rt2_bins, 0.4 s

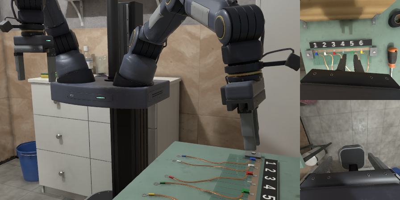R 446 13 201, 0 0 -100, 0 -100 0, 110. L 529 636 110, 0 16 -99, 99 -14 -2, 21. Camera 1097 669 295, -90 -39 -19, -40 92 -1

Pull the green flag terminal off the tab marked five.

0 128 128 128 128 128 128 0 139 130 102 132 125 152 206
